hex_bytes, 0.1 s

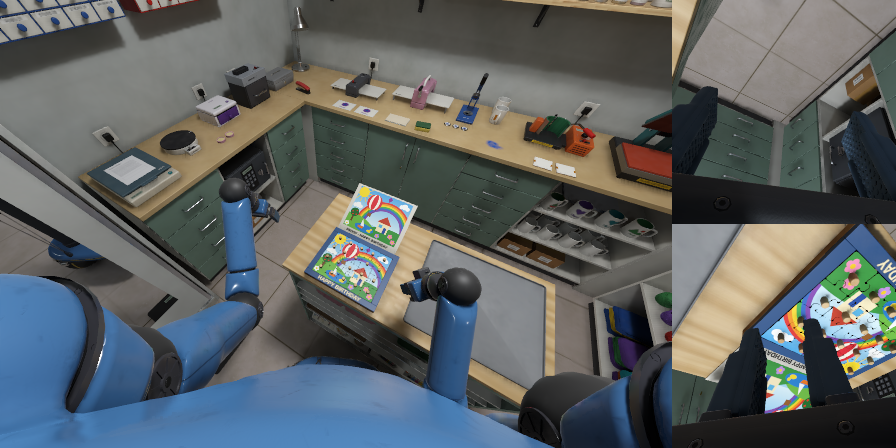R 222 649 246, -13 93 35, -94 0 -33, 30. L -270 654 515, 4 94 34, -99 0 12, 94. Base. Camera 822, 0 80 59, 100 0 0

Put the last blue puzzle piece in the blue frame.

done
